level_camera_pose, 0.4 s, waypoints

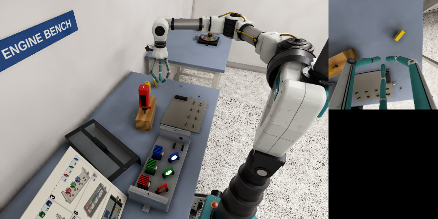R -11 648 992, 0 100 -2, 87 1 49, 18, tips 0 -16 199, 13 8 200, -13 8 200. Base. Camera 741, 1 66 75, 100 -2 0
R497662498500600498587501549018t500500500i500500500m500500500 B500500500

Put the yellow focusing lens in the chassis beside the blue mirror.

R490665520500600499593500535018
